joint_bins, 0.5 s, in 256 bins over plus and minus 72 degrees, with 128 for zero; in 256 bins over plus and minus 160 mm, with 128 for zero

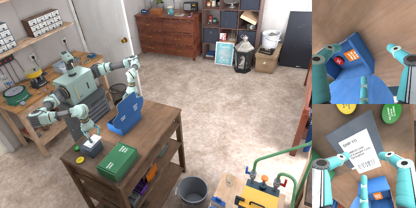R joints 113 53 -107 102 -111 107 64, 485 -310 957, 0 1 -100, -62 79 1, 73, tips 0 -45 147, 39 22 147, -38 22 146. L joints 99 37 -90 99 -105 98 120, 505 126 952, 0 -24 -97, 4 97 -24, 114, tips 0 65 147, 56 -32 146, -56 -32 147. Torso joints 283. Base. Camera 1627 -948 2053, -51 62 -60, 83 55 -13

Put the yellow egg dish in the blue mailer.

135 145 118 110 121 135 144 133 128 128 128 128 128 128 128 128 128 128 128 128 128 128 128 128 204 128 128 128 128 128 128 128 128 128 127 128 128 128
